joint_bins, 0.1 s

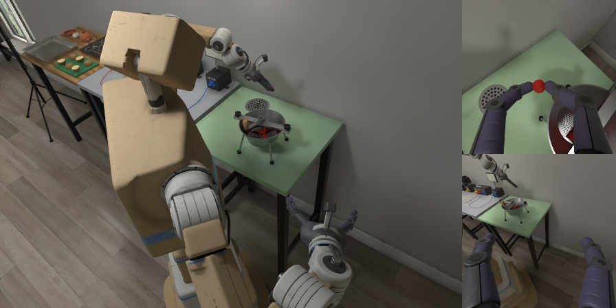R joints -4 57 54 133 -84 34 172, 301 -301 388, 44 80 -41, 84 -53 -12, 126, tips 0 -74 146, 0 74 147. L joints 111 72 -122 109 -42 -18 -153, 488 430 226, 62 -4 -78, -6 -100 0, 14, tips 0 16 146, 0 -15 146. Torso joints 618. Base. Camera 16 -693 1046, 16 69 -70, 94 -32 -10

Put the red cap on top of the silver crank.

128 128 128 128 128 128 128 255 128 128 128 128 128 128 128 133 129 144 127 124 125 0 128 128 128 128 128 128 128 128 128 128
